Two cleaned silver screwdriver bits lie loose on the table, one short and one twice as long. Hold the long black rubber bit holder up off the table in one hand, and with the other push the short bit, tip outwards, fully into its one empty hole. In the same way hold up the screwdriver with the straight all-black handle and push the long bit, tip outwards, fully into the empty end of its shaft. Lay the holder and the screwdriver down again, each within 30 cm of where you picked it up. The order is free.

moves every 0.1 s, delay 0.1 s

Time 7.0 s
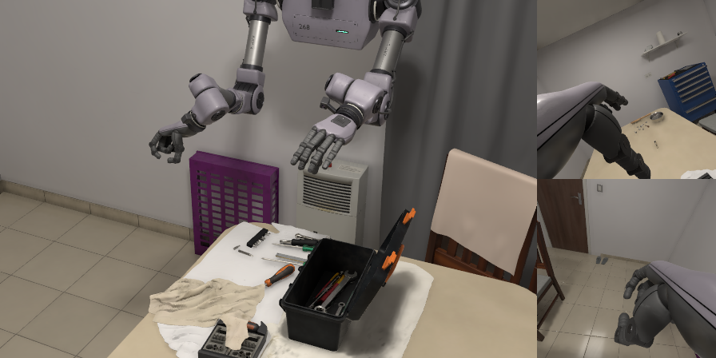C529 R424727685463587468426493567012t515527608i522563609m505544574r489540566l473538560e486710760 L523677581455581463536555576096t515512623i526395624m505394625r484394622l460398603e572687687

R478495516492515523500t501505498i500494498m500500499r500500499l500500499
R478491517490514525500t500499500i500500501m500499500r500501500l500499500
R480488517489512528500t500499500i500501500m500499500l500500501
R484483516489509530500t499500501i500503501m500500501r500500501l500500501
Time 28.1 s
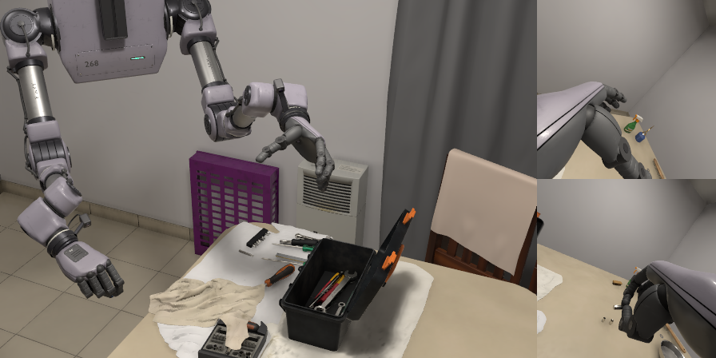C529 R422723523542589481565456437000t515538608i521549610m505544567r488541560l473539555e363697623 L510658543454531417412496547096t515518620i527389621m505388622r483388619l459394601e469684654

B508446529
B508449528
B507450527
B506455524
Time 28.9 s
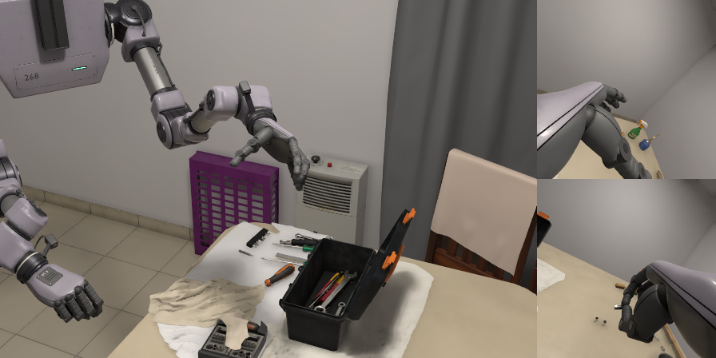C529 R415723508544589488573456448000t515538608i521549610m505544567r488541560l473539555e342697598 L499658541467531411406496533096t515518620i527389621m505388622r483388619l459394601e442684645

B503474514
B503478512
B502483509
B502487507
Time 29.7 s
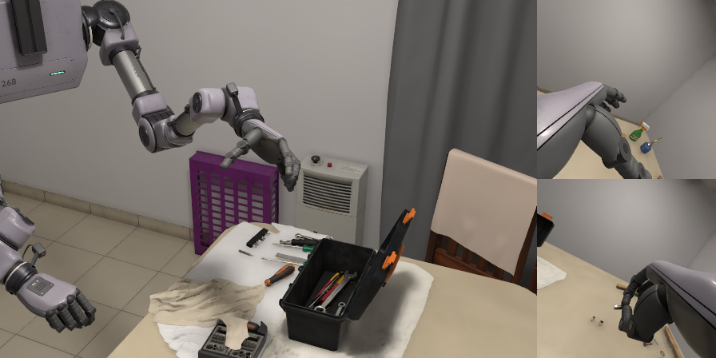C529 R413723503545589490575456451000t515538608i521549610m505544567r488541560l473539555e336697589 L496658540471531409404496529096t515518620i527389621m505388622r483388619l459394601e434684641

hold
hold
L500501500
L501507503502499501500
L503516507504498502500
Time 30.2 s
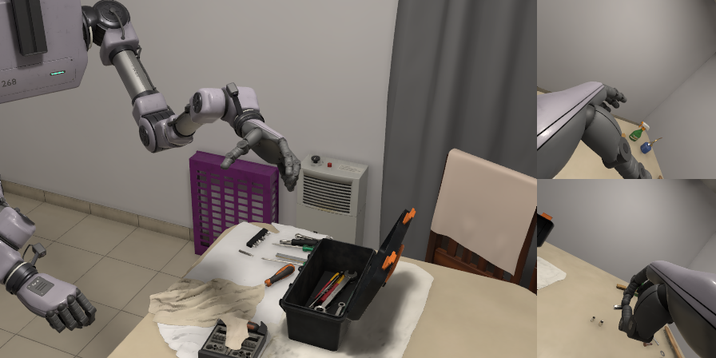C529 R414723503545589490575456451000t515538608i521549610m505544567r488541560l473539555e336697590 L496658540471531409404496529096t515518620i527389621m505388622r483388619l459394601e434684641

L506529514506496504500
L508540520508495506500
L508546526510493508500
L509550531511492508500
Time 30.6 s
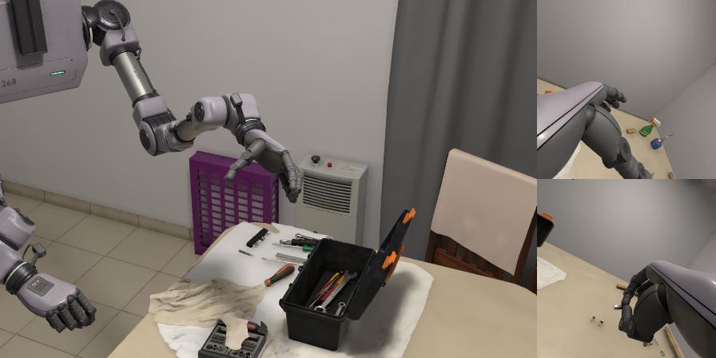C529 R414723503545589490575456451000t515538608i521549610m505544567r488541560l473539555e336697589 L499673547475538411403486522096t515518620i527389621m505388622r483388619l459394601e434690647

L508549534512491507500
L508550537513490508500
L506546538512490507500
L505544541512489506500
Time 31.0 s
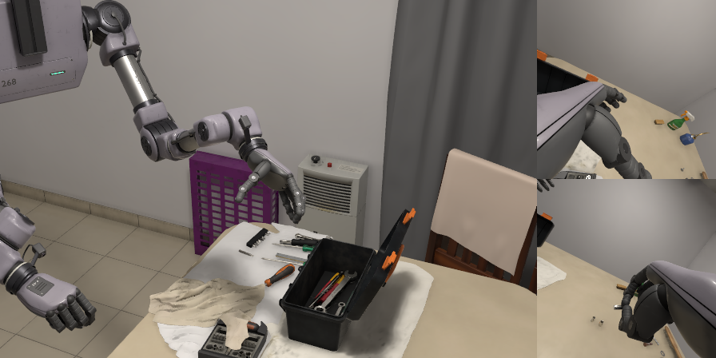C529 R414723503545589490575456451000t515538608i521549610m505544567r488541560l473539555e336697589 L502695563482551416404472504096t515518620i527389621m505388622r483388619l459394601e432699657

L504543544512488506500
L504542545512488506500
L502540545512488506500
L501540547512488506500
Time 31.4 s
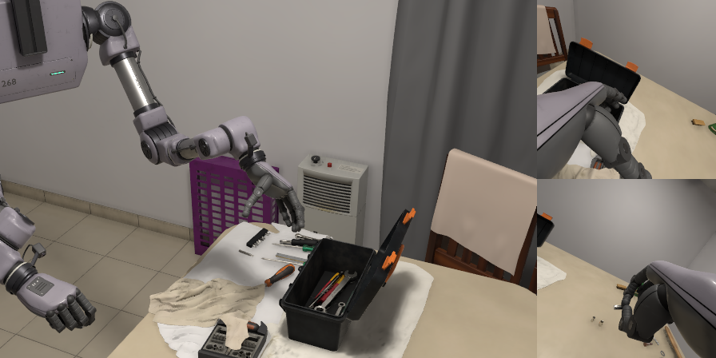C529 R414723503545589490575456451000t515538608i521549610m505544567r488541560l473539555e336697589 L504714582491564424408465481096t515518620i527389621m505388622r483388619l459394601e429706668

L500539547512488505500
L499539548512489504500
L497538548512489504500
L496538549513489504500
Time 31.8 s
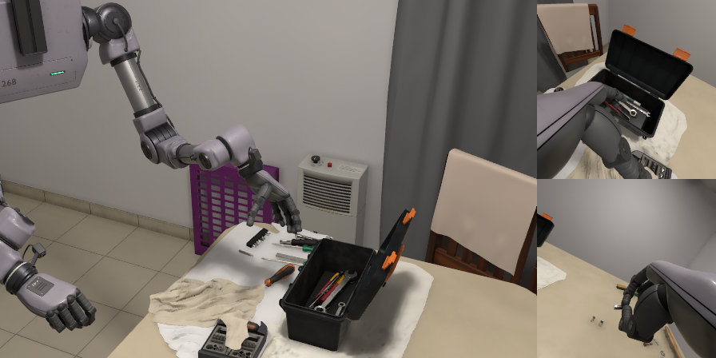C529 R414723503545589490575456451000t515538608i521549610m505544567r488541560l473539555e336697589 L504731604498576435416464459096t515518620i527389621m505388622r483388619l459394601e426711681

L495536547513490504500
L494536549513490504500
L493535549513491504500
L492534550513491503500
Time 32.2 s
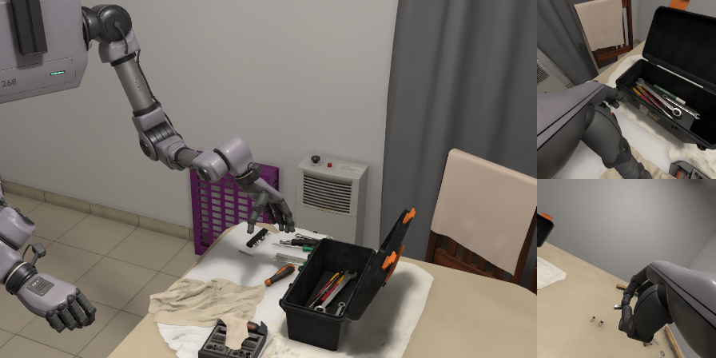C529 R414723503545589490575456451000t515538608i521549610m505544567r488541560l473539555e336697589 L502747625503587451426469441096t515518620i527389621m505388622r483388619l459394601e424713692

L491534551513492503500
L491532551513492503500
L490530551513492503500
L489528552513493503500
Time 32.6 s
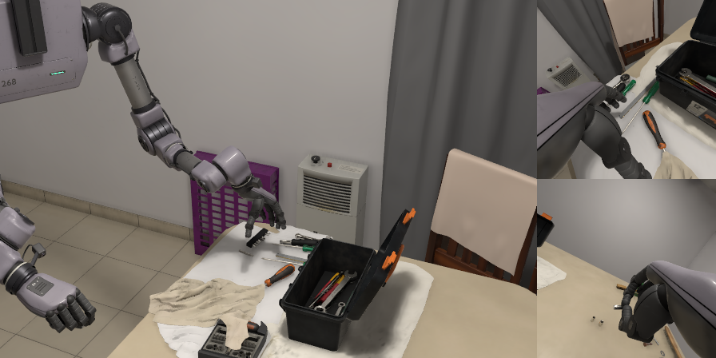C529 R414723503545589490575456451000t515538608i521549610m505544567r488541560l473539555e336697589 L498762648503595469436478427096t515518620i527389621m505388622r483389619l459394601e420715703

L488526554514493503500
L488525554514493503500
L489521550512494502500
L490517544511495502500
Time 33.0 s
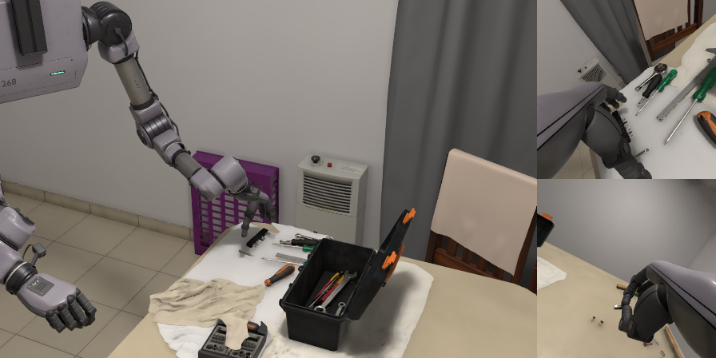C529 R414723503545589490575456451000t515538608i521549610m505544567r488541560l473539555e336697589 L493773672501599488444491417096t515518620i527389621m505388622r483388619l459394601e418714714

L491513533509496502500
L495507520506498501500
L498503510
hold
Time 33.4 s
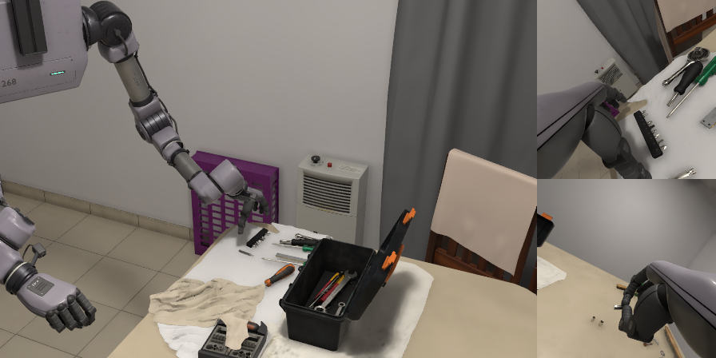C529 R414723503545589490575456451000t515538608i521549610m505544567r488541560l473539555e336697589 L490778685500600500448500414096t515518620i527389621m505388622r483388619l459394601e417713718

hold
hold
hold
L501505500
L503509499
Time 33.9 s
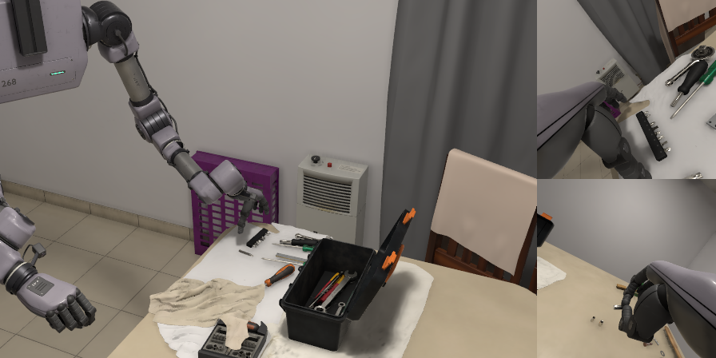C529 R414723503545589490575456451000t515538608i521549610m505544567r488541560l473539555e336697589 L490779686500600500448500414096t515518620i527389621m505388622r483388619l459394601e417713717

L505513497
L506516497
L505517498
L503516499
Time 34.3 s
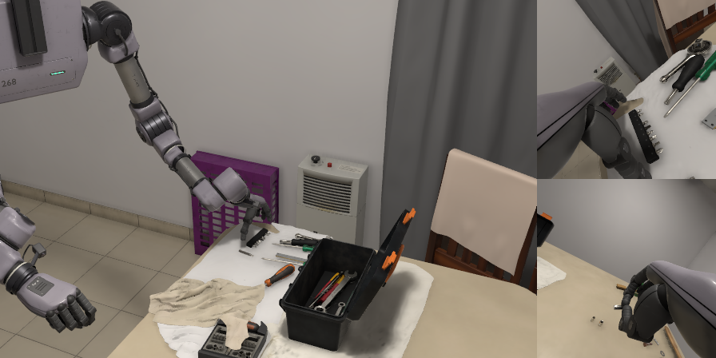C529 R414723503545589490575456451000t515538608i521549610m505544567r488541560l473539555e336697590 L492785685500600500448500414096t515518620i527389621m505388622r483388619l459394601e418714713

L501513499
L500510500
L500507500
L501504500
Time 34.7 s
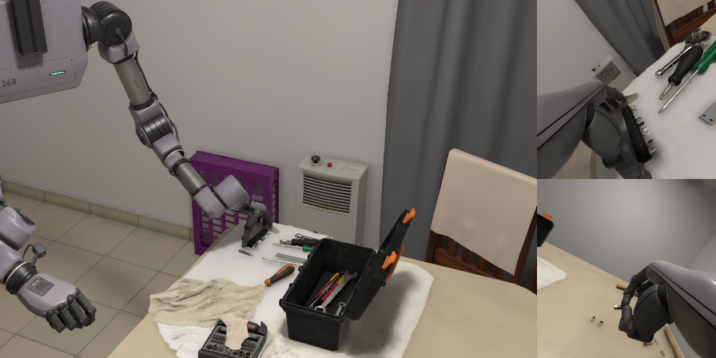C529 R414723503545589490575456451000t515538608i521549610m505544567r488541560l473539555e336697590 L492790685500600500448500414096t515518620i527389621m505388622r483388619l459394601e418714710

hold
L500500500
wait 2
Lt500496502i500504502m500504502r500503502l501506504
Lt500493504i499508504m500507503r501506503l502509505
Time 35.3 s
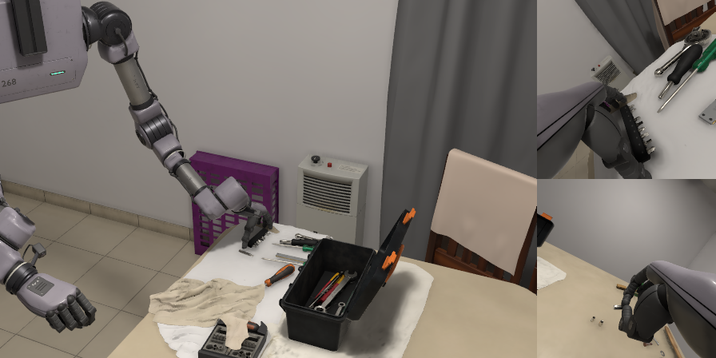C529 R414723503545589490575456451000t515538608i521549610m505544567r488541560l473539555e336697589 L493790685500600500448500414096t515517620i526389622m505389623r483389619l460395602e418715710

Lt500490504i499510504m500510503r501509503l502510505
Lt500489502i499511502m500510501r501510501l501503501
Lt500496501i500504501m500502500r501506500l500498499
Lt500489502i500504501m500502500r500504500l499496499
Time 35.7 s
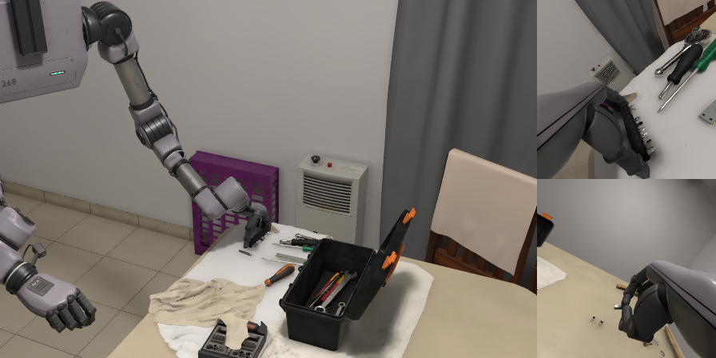C529 R414723503545589490575456451000t515538608i521549610m505544567r488541560l473539555e336697589 L492790685500600500448500414095t515509623i526399625m505399625r484400622l462407607e418715710

Lt501472503i499515502m500510500r500504500l500499500
Lt501464502i499520503m500513500r501506500l501503501
hold
Lt502469500i498521503m500507500r500504500
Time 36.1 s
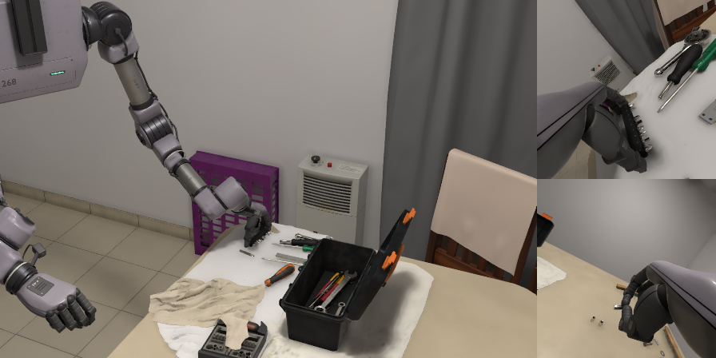C529 R414723503545589490575456451000t515538608i521549610m505544567r488541560l473539555e336697589 L492790685500600500448500414083t513500625i526396624m505408625r485406621l462408608e418715710

Lt503474500i498521503m500503500r500503500l500502501
Lt503478500i498519503
Lt503483500i499518502r500502500
L500499500t503487500i499516502m500499500
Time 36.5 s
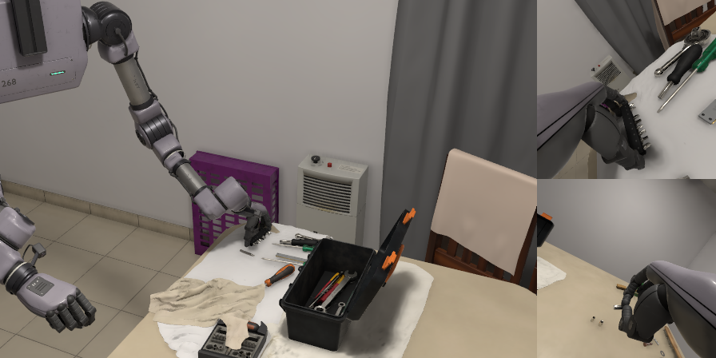C529 R414723503545589490575456451000t515538608i521549610m505544567r488541560l473539555e336697589 L492790685500600500448500414081t512499625i526396624m505410625r485409621l463409608e418715710

L500497500t503490500i499514502l500501500
L500494500t502492501i499513502r500502500l500502501
L500490501t502493501i499512502
L500488500t502494501i499510502r500502500
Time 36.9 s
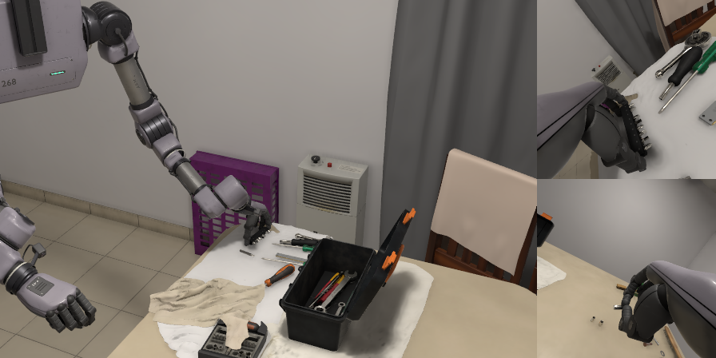C529 R414723503545589490575456451000t515538608i521549610m505544567r488541560l473539555e336697589 L492788685500600500448500414083t513503624i526398624m505411625r485411621l463411609e418714711

L500488500t502494501m500498500l500501500
L500489500t501495501i499509502
L500492500
L501496500t501495500i499508501m500498500
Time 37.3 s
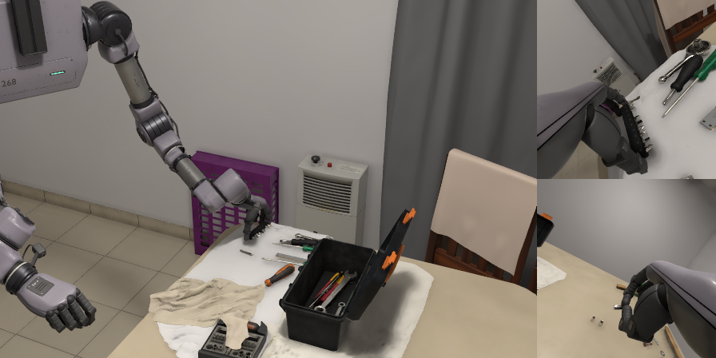C529 R414723503545589490575456451000t515538608i521549610m505544567r488541560l473539555e336697589 L492783685500600500448500414085t514505624i526399624m505410625r486412621l463412609e418714714

L500498500
L500499500t501495501i499507501
hold
hold
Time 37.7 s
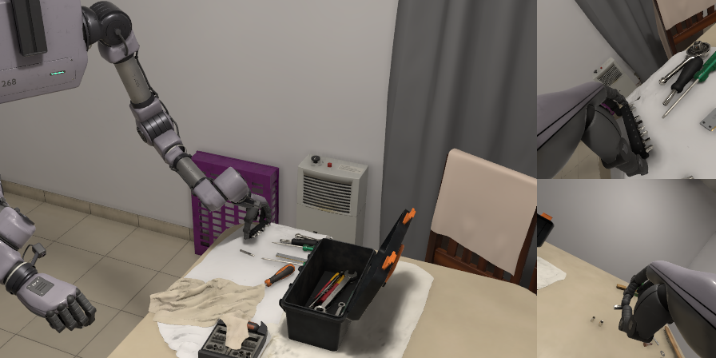C529 R414723503545589490575456451000t515538608i521549610m505544567r488541560l473539555e336697589 L492783684500600500448500414087t515506624i525400624m505409625r486412621l463412609e418714714

hold
hold
L500502501
L500504501
L500508501
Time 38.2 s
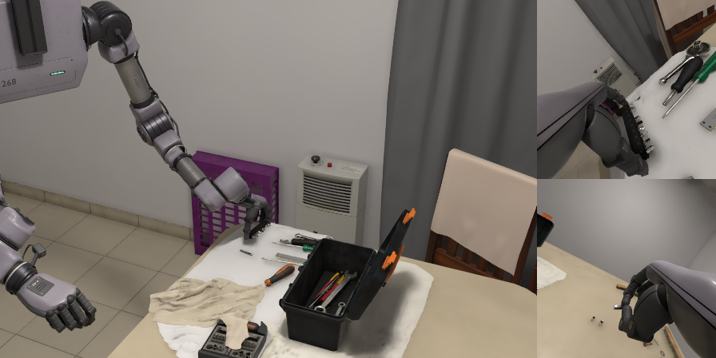C529 R414723503545589490575456451000t515538608i521549610m505544567r488541560l473539555e336697589 L492784685500600500448500414087t515506624i525400624m505409625r486412621l463412609e418714713

L501510501
L501512501
L501512501
L500509501
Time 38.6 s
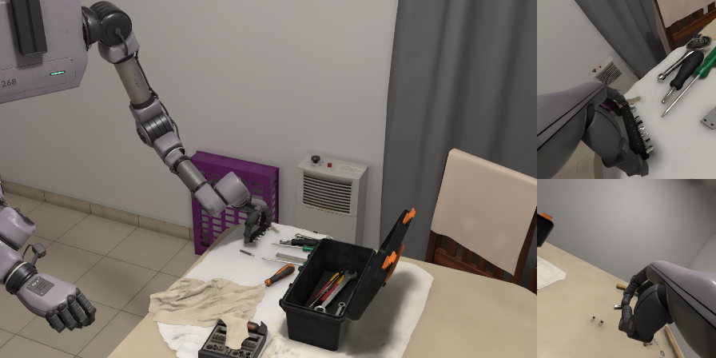C529 R414723503545589490575456451000t515538608i521549610m505544567r488541560l473539555e336697590 L493788685500600500448500414087t515506624i525400624m505409625r486412621l463412609e418714711

L500505501
hold
hold
hold
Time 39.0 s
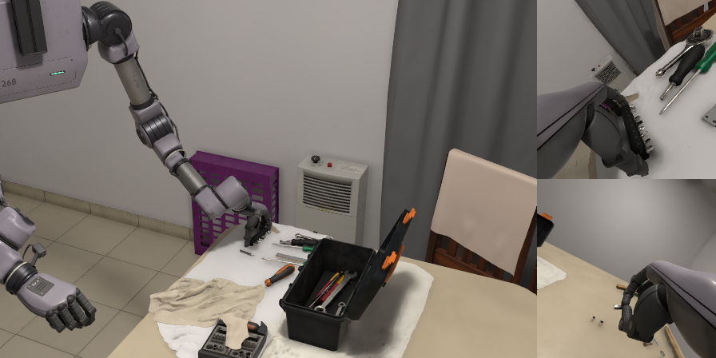C529 R414723503545589490575456451000t515538608i521549610m505544567r488541560l473539555e336697590 L493790685500600500448500414087t515506624i525400624m505409625r486412621l463412609e418714711

L500500500t500496500i500505501m500497500r500498500l500498500
Lt500502499i500498500m500490499r499489500l498491497
Lt501509497i501491498m500486499r498481498l496484492
Lt501511496i501490497m500482497l497487493
Lt501509497i501492497m500487497r499487497l498492495
Lm500493498l499495497
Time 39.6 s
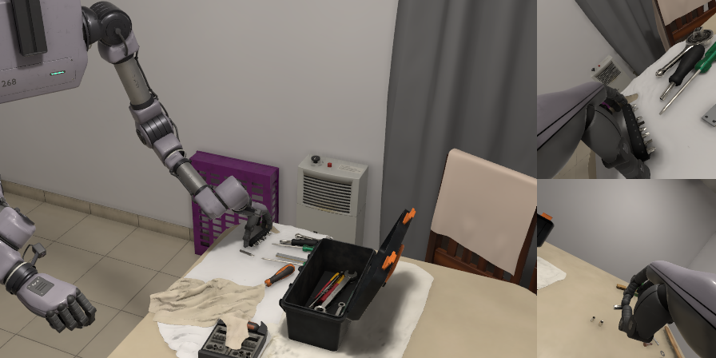C529 R414723503545589490575456451000t515538608i521549610m505544567r488541560l473539555e336697589 L493790685500600500448500414096t515516620i526390622m505392623r484394620l461399604e418714711

Ll499495497
hold
Ll499496498
Ll499497497
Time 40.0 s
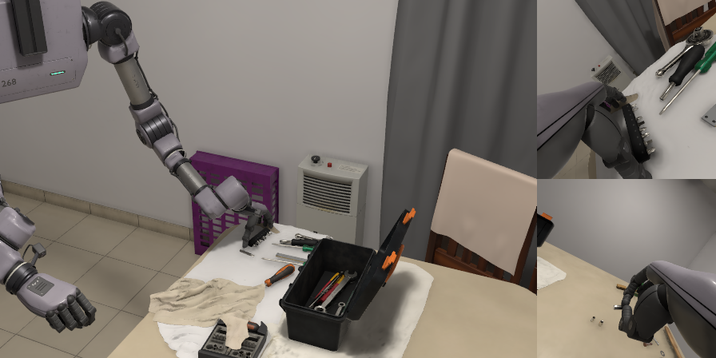C529 R414723503545589490575456451000t515538608i521549610m505544567r488541560l473539555e336697589 L493790685500600500448500414096t516518620i527388621m505388622r483388618l460395601e418714711

Ll500498498
Ll500499499
L500499500
L500498500
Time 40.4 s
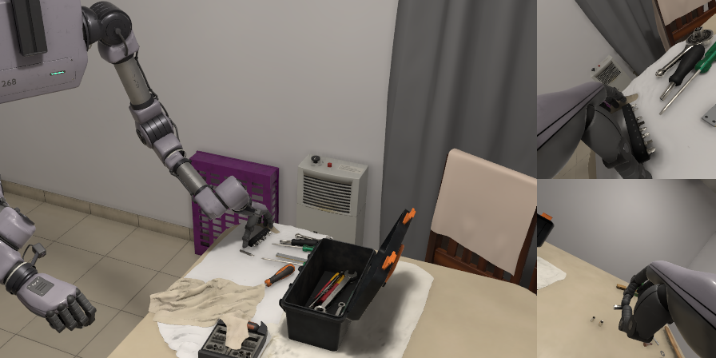C529 R414723503545589490575456451000t515538608i521549610m505544567r488541560l473539555e336697589 L493790685500600500448500414096t516518620i527388621m505388622r483388618l459392599e418714711

L500498500
Ri500495496m500500501l500499500
hold
hold
L499500498t500499500r500501501l500501501
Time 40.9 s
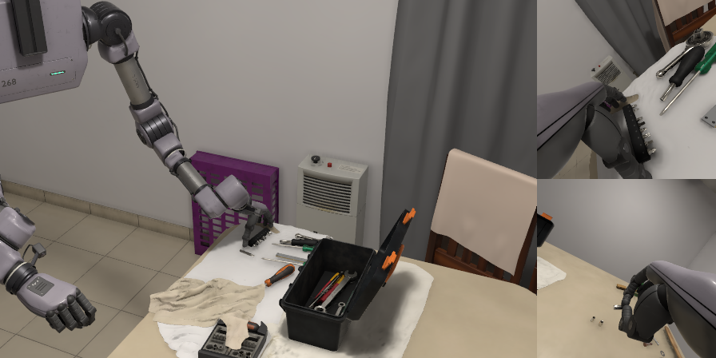C529 R414723503545589490575456451000t515538608i521549610m505544568r488541560l473538555e336697589 L493790685500600500448500414096t516518620i527388621m505388622r483388618l459393599e418714711

L498500496t500494502i500503501m500502500r500503502l501503502
L497500495t500499501i500501501m500501501r500501501l500501501
L497500494t500498502i500504503m500504503r500503502l501503502
L497500494t500498502r500503502l501503502
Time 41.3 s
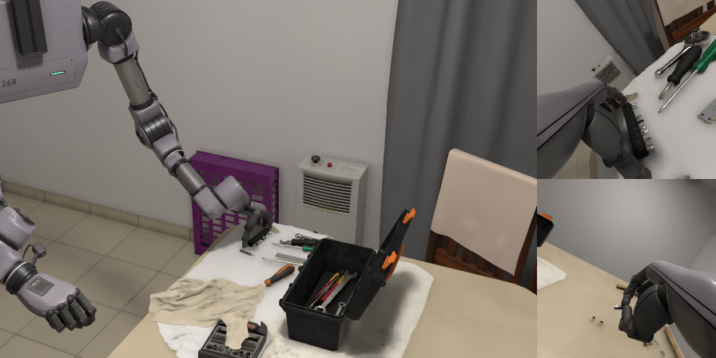C529 R414723503545589490575456451000t515538608i521549610m505544568r488541560l473538555e336697589 L492790684500600500448500414096t516516621i527389622m505389623r484390620l459394600e417715710

L496501494t500497501i500503501m500501500r500505502l501504503
L496502494t500489502i500506501m500501499
L496502495t500484503i499510503m500506501r500503500l501502501
L497501496t500492503i500505502m500504502r500504500l501504502
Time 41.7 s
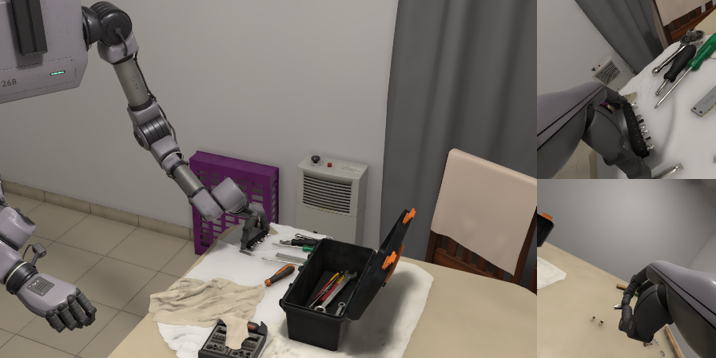C529 R414723503545589490575456451000t515538608i521549610m505544568r488541560l473538555e336697590 L491790681500600500448500414096t516509623i526396625m505392624r484395622l460398603e416715708

L498501497t500498501i500501500
L498502498t500491502i499508501m500506500r500504500l501503502
Lt500489502m500507500r501507500l501505502
Lt500492502i500506501m500505500
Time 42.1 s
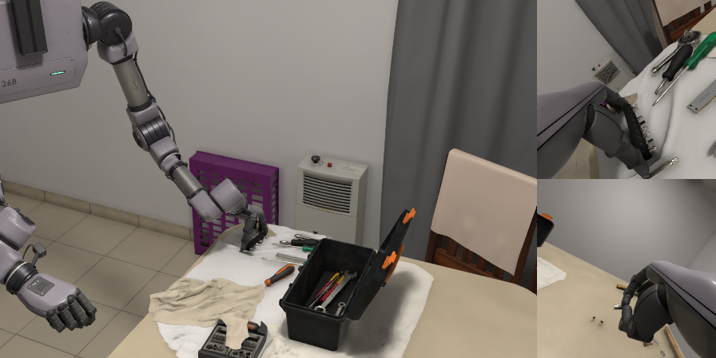C529 R414723503545589490575456451000t515538608i521549610m505544568r488541560l473538555e336697590 L490790680500600500448500414093t515507624i526398626m505399625r484400622l461402605e416715707

hold
hold
hold
L499502501
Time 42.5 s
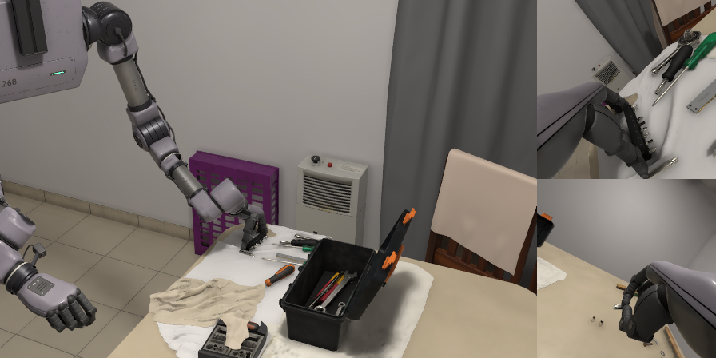C529 R414723503545589490575456451000t515538608i521549610m505544568r488541560l473538555e336697589 L490789680500600500448500414091t514507624i525399626m505402625r485405622l462406607e416715707

L501502503
L503502506t501491502i500505501
L504502508t501489502i500505501
L504502509t501487503i500506501m500501500
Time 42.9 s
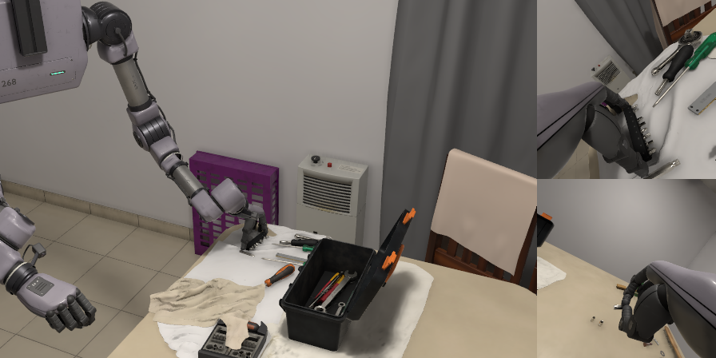C529 R414723503545589490575456451000t515538608i521549610m505544568r488541560l473538555e336697589 L491790682500600500448500414092t514508624i525401626m505402625r485405622l462406607e417715708

L504502509
L503501508t501485503i500506501
L502501506t502483503i500507501m500501500
Lt502482503i500507501m500502500
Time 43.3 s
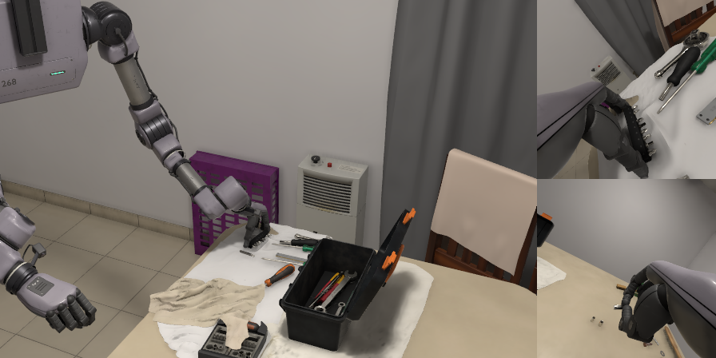C529 R414723503545589490575456451000t515538608i521549610m505544568r488541560l473538555e336697589 L493789685500600500448500414090t513508624i525402626m505402625r485405622l462406607e418714710

L500500502t502481503i500508501
L499497501t502480503i499509501
L499495501t502479503i499509501m500501500r500501500l500500501
L500492500t502478502i499510501m500502500
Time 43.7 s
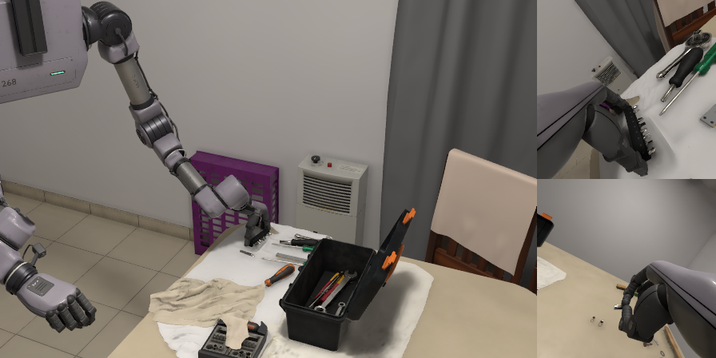C529 R414723503545589490575456451000t515538608i521549610m505544568r488541560l473538555e336697589 L493789685500600500448500414088t513506625i525402626m505404625r485405622l462406607e418714711

L501490500t502477502i499511501
L500490501t502481501i500508500m500502500
L500492501t501488499i500503498m500503500r500502500l500502501
Lt501491499i500501498m500503500
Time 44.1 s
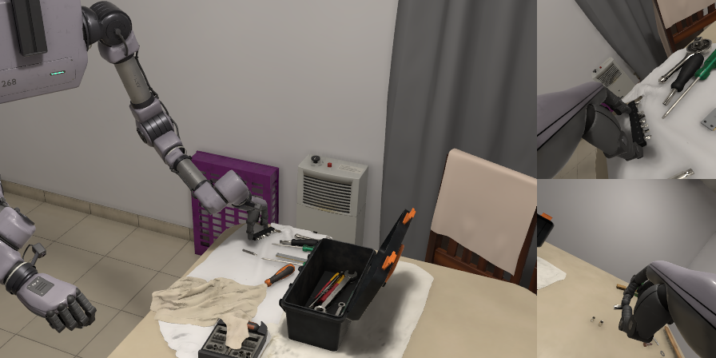C529 R414723503545589490575456451000t515538608i521549610m505544568r488541560l473538555e336697589 L493785685500600500448500414058t515484627i524416629m505406625r485405622l462406607e418714714

L501498500t500492498i500502498m500503500r500502500
Lt499511498i500500498m500509500r501510500l502507502
Lt499518498i500496498m500504500r501506500l501503501
Lt500522498i501492499m500499500r500500499l500501500
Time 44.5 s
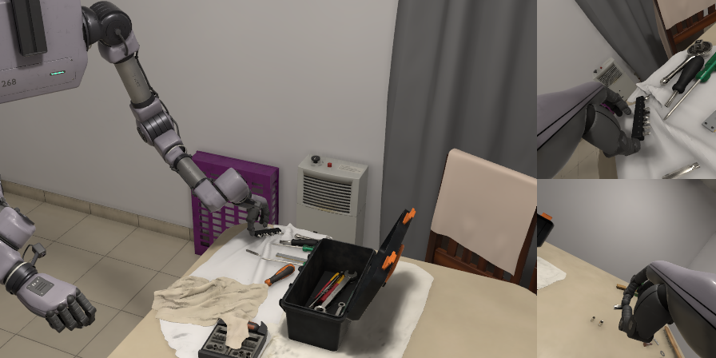C529 R414723503545589490575456451000t515538608i521549610m505544568r488541560l473538555e336697589 L493784685500600500448500414053t515483625i524418626m505413625r486412622l463412609e418714714

Lt500514499i501490499m500492500r499492500l499495498
Lt500508500i501491500m500491500r499491500l499494498
hold
hold
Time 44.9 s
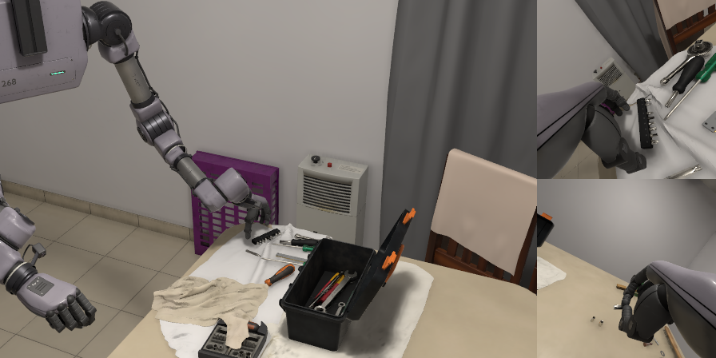C529 R414723503545589490575456451000t515538608i521549610m505544568r488541560l473538555e336697589 L493784685500600500448500414081t515502624i525406626m505406626r485405622l462406607e418714714

hold
L497504500
L495508499
L494511499
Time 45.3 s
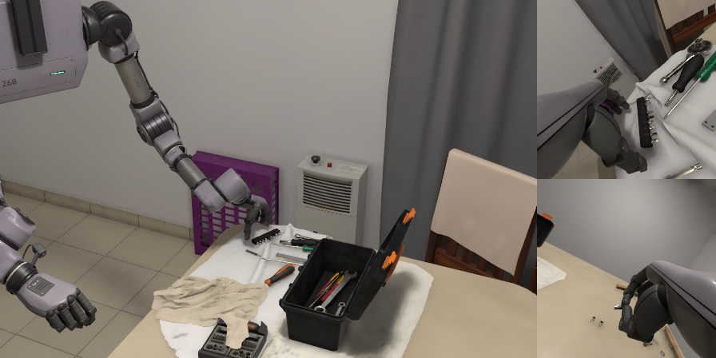C529 R414723503545589490575456451000t515538608i521549610m505544568r488541560l473538555e336697590 L492785685500600500448500414083t515502624i525405626m505404625r485404622l462406607e417714713

L495512499
L497512499
L498510500
L500506500
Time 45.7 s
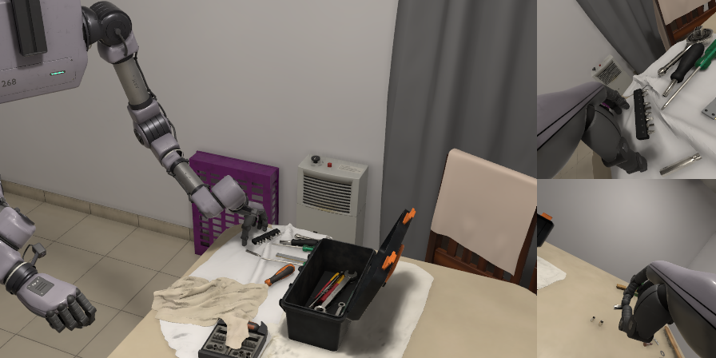C529 R414723503545589490575456451000t515538608i521549610m505544568r488541560l473538555e336697590 L490790685500600500448500414083t515502624i525405626m505404625r485404622l462406607e416715711

L500503500
L498502500500499500500
L495502500500498500500
L493502501500497500500
